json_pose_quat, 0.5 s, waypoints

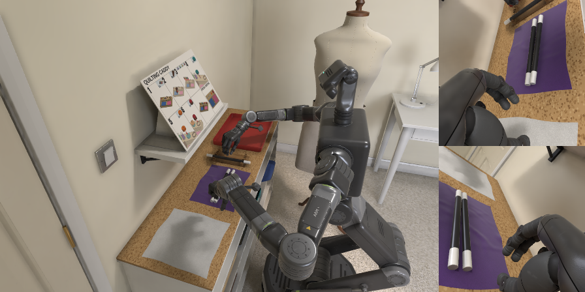R 517 -147 91, 19 36 -91, 39 83 41, 23, tips 15 28 124, 24 66 125, 7 66 125, -10 40 66, -22 40 59. L 422 259 136, 17 0 -98, -49 86 -9, 44, tips 15 -17 124, 24 -76 126, 6 -76 125, -10 -40 67, -22 -39 59. Base. Camera 124 1058 961, 29 -79 -55, -94 -33 -3
{"right": {"position": [0.517, -0.147, 0.091], "rotation": [0.055, 0.216, 0.954, 0.202], "gripper": 0.023, "thumb": [0.015, 0.028, 0.124], "index": [0.024, 0.066, 0.125], "middle": [0.007, 0.066, 0.125], "ring": [-0.010, 0.040, 0.066], "little": [-0.022, 0.040, 0.059]}, "left": {"position": [0.422, 0.259, 0.136], "rotation": [0.084, -0.259, 0.962, -0.024], "gripper": 0.044, "thumb": [0.015, -0.017, 0.124], "index": [0.024, -0.076, 0.126], "middle": [0.006, -0.076, 0.125], "ring": [-0.010, -0.040, 0.067], "little": [-0.022, -0.039, 0.059]}, "base": [0.000, 0.000, 0.000]}

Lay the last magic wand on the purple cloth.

{"right": {"position": [0.535, -0.206, 0.092], "rotation": [0.000, 0.006, 0.980, 0.199], "little": [-0.021, 0.040, 0.058]}, "left": {"index": [0.024, -0.077, 0.126], "ring": [-0.010, -0.040, 0.066], "little": [-0.021, -0.039, 0.059]}}
